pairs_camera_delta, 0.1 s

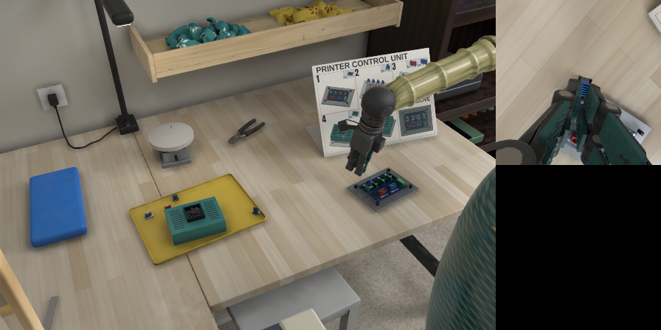R 317 3 1365, -8 70 71, 66 -50 56, 8. Camera 958, -4 -78 -62

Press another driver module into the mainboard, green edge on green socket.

position x=+32 y=+5 z=-2 rotation rx=-4.0 ry=+7.3 rz=+1.8 grip=-8
